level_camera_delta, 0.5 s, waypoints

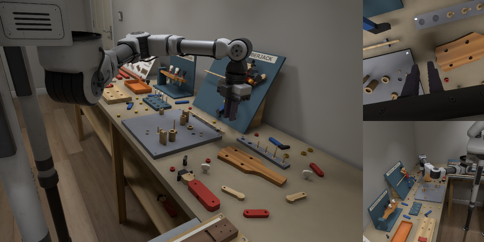R 184 323 748, 0 100 0, 54 0 -84, 16. Base. Camera 440, 2 43 90, 100 -5 0

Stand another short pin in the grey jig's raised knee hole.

R611541474501500499500 B500500500
